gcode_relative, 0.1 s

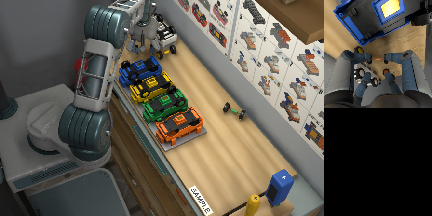R 477 274 89, 13 31 -94, -39 89 24, 62, tips 0 -41 158, 41 0 157, 0 40 157, -41 0 157. Base. Camera 51 -813 1135, 26 57 -78, 91 -42 0

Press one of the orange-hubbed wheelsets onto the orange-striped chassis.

G91 G1 X0.0 Y0.0 Z0.0 A0.0 B0.0 C0.0 S62.2
